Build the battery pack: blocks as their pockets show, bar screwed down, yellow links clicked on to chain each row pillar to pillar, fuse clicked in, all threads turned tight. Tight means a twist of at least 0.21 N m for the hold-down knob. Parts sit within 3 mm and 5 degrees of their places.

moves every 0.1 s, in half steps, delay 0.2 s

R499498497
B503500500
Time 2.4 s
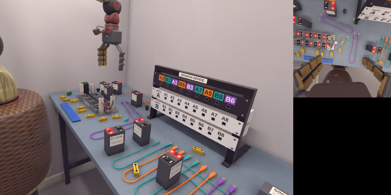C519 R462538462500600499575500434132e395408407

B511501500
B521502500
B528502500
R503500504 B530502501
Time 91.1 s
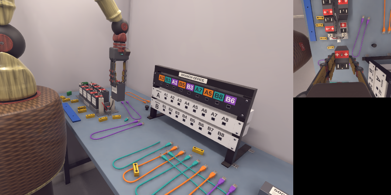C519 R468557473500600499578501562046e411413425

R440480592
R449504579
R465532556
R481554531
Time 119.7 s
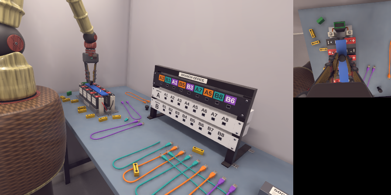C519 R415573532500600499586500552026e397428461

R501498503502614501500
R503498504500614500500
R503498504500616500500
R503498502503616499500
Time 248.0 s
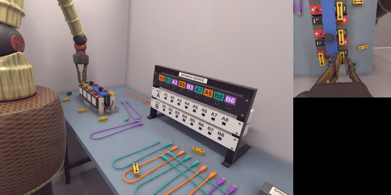C519 R395578541500600500422500437015e388433468

hold
hold
hold
hold
hold
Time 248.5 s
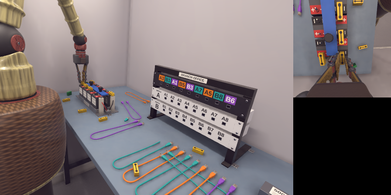C519 R395578541500600500422500437015e388432468

hold
R499496497
hold
R498496499
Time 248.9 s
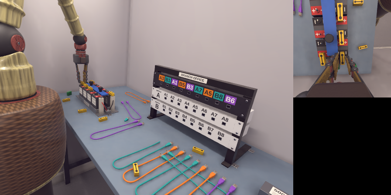C519 R396577541500600501422501437025e388432467

R499486497
R498476495500500500535
R492462486
R481460473500498500500
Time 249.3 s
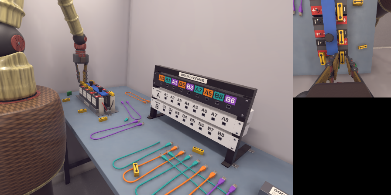C519 R395576541501600501422501437025e388432467

R460478453500492500500
R443504434500486500500
R436530426499484502500
R439546429499484502500
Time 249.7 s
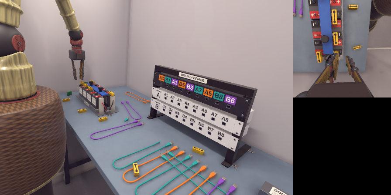C519 R390571534501600501425501434029e386427461

R449566440497484501500
R459578454500484500500
R474580469500486500500
R486570481499490502500
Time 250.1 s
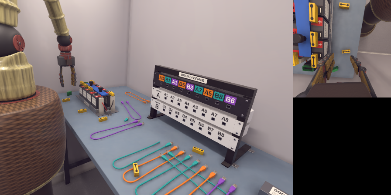C519 R378582522501600500433501426061e380427459

R496548491
R500528496502498501500
R500510496
hold
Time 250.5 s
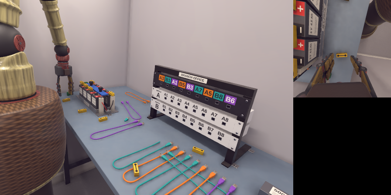C519 R375596519500600499437500422060e378435466

hold
hold
R500506500
R500514500
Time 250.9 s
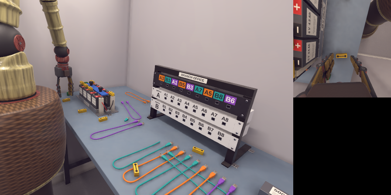C519 R375597518500600500438500422060e378436467

R501524498
R503528499
R503526499
R501518498
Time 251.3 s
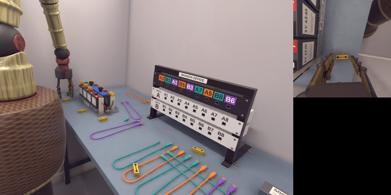C519 R375601519500600500438500422060e378438469

hold
hold
hold
R499498497500500500473
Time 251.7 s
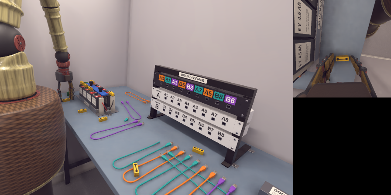C519 R375605519500600500438500422061e378441472

R501498498
hold
hold
hold
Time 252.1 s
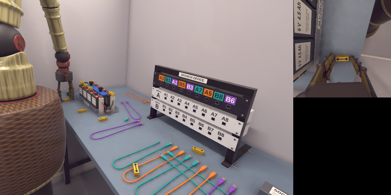C519 R375605519500600500438500422060e378441472

hold
hold
hold
R499494497
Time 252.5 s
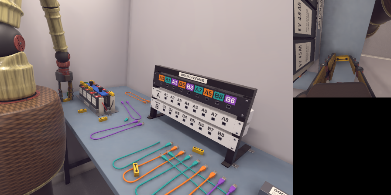C519 R375605519500600500438500422046e378441472

R499486497
R501474498500498500500
R504454497500490500500
R507438499500482500500
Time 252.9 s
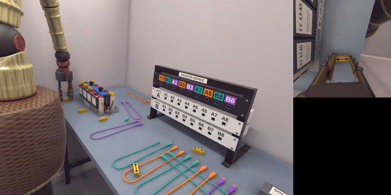C519 R375603519500600500438500422046e378441471

R511432501500474500500
R514434503500466500500
R519436506500462500500
R526438510498462499500
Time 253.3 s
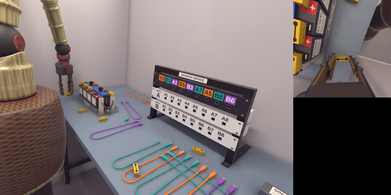C519 R377592519500600500450500414046e379434465

R532442509498462499500
R537446511500462500500
R541450513500462500500
R544456515498462499500
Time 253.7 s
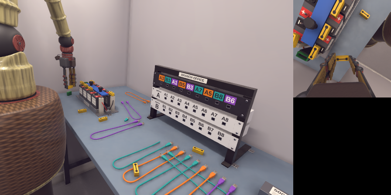C519 R382580522500600500475500403046e381427459

R547460519500462500500
R551464519500462500500
R554468518501462498500
R556472519501462498500
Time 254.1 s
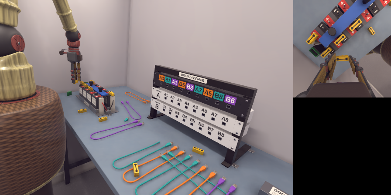C519 R392572526499600500502500400046e386424456

R556476519501462498500
R557478520501462498500
R557478520501462498500
R557480520500462500500
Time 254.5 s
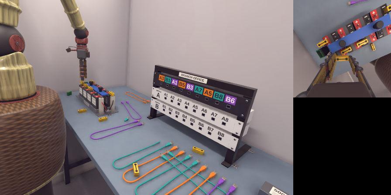C519 R403567530500600500529500404046e390424456

R559486521500462500500
R561498522501464498500
R552520517501472498500
R537538511501482498500
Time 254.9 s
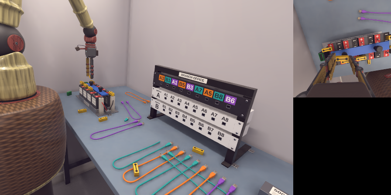C519 R415564535499600500553500415046e395425458

R520538504
R506524501501498498500
R499510497
R498504495
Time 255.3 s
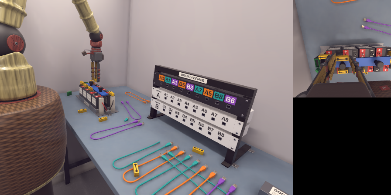C519 R422571538500600500562500422046e400430463

hold
hold
hold
R498504499
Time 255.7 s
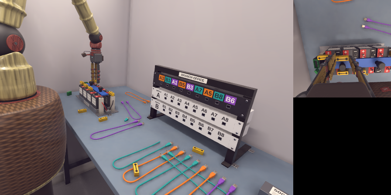C519 R422573538500600500562500422046e400431464

R498512499
R499520497
R501522498
R499522497
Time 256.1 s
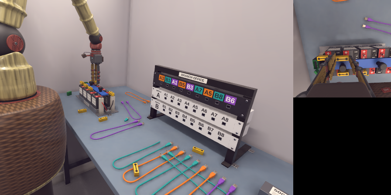C519 R422575538500600500562500422046e400432465

R499520497
R501520498
R501526498
hold
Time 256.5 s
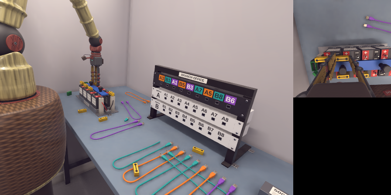C519 R422578538500600500562500422046e401434467

hold
R501518498
R501510498
R501502498
